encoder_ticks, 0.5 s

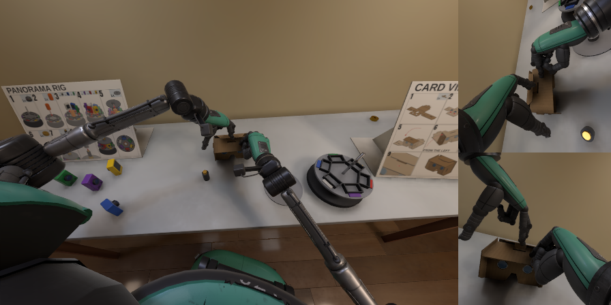R joints 16 13 -43 109 -13 -33 54, 502 96 88, 43 55 -71, 81 10 57, 0, tips 21 44 80, 17 51 125, 6 43 75, -10 40 66, -22 39 60. L joints 54 60 -52 119 61 -67 9, 478 175 114, 1 12 -99, -75 65 8, 96, tips 15 10 124, 23 -102 125, 7 -103 126, -10 -40 66, -22 -39 59. Torso joints 242. Base. Camera 131 23 508, 60 20 -78, 27 -96 -3
2234,2192,1558,3284,1896,1673,2659,0,21,44,80,17,51,125,6,43,75,-10,40,66,-22,39,60,2663,2735,1452,3400,2746,1290,2149,96,15,10,124,23,-102,125,7,-103,126,-10,-40,66,-22,-39,59,242,0,0,2048

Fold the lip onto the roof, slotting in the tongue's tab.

2235,2190,1557,3273,1896,1672,2658,0,22,45,81,16,52,125,6,43,75,-10,40,66,-22,39,60,2656,2732,1446,3395,2737,1296,2148,96,16,9,124,24,-106,123,7,-103,125,-10,-40,66,-22,-39,59,241,0,0,2048
